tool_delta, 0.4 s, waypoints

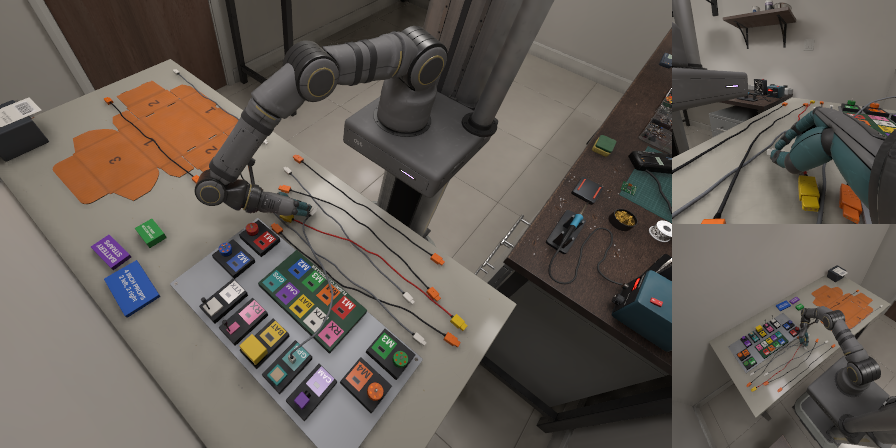R -37 669 520, 61 66 44, 73 -27 -62, 0, tips 13 32 103, 14 46 103, 5 37 61. Base. Camera 696, 4 82 58, 100 -5 0

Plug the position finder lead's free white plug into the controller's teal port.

R495499505500500500504t499495502i499505502m500500501
